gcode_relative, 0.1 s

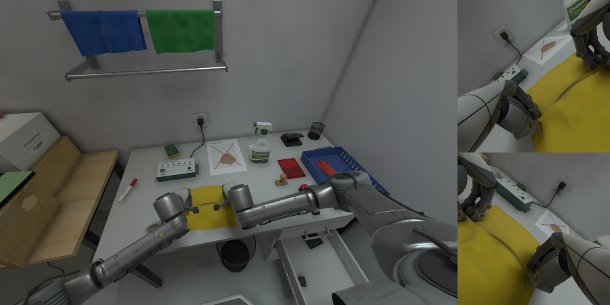R 545 -97 747, 0 0 -100, 100 5 0, 8, tips 16 36 135, 25 62 135, 7 59 136, -11 55 132. L 558 90 747, 1 0 -100, -99 16 -1, 5, tips 17 -38 134, 25 -60 136, 7 -59 135, -11 -55 131. Base. Head -11 43. Camera 135 -17 1456, 72 -15 -68, -20 -98 0

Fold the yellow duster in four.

T1 G91 G1 X0.0 Y0.0 Z0.0 A0.0 B0.0 C0.0 S0.0
T1 M100 (thumb) 0.2 1.8 0.1
T1 M100 (index) 0.0 -1.7 0.0
T1 M100 (middle) 0.0 -1.9 0.1
T2 G91 G1 X-0.3 Y0.0 Z0.7 A0.0 B0.0 C0.0 S0.0
T2 M100 (thumb) 0.2 -1.2 0.1
T2 M100 (index) 0.1 2.1 -0.4
T2 M100 (middle) 0.0 1.5 0.0
